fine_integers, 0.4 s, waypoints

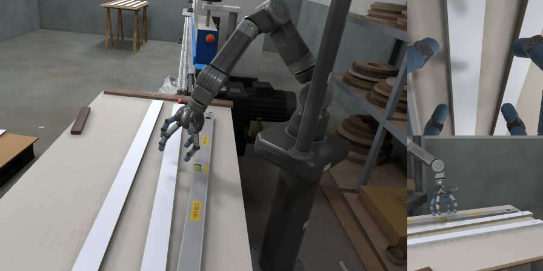R 215 504 92, 26 28 -93, 96 4 28, 106, tips 0 -62 147, 61 1 147, 0 61 147, -62 0 146. Camera -505 1126 610, 62 -65 -44, -69 -72 9
21500,50380,9206,20827,22644,6066,10640,0,-6161,14676,6112,53,14669,39,6079,14678,-6197,5,14645

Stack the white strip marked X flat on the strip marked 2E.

22470,51429,3346,21226,23066,1059,10680,0,-6188,14657,6148,44,14667,37,6116,14677,-6228,36,14624
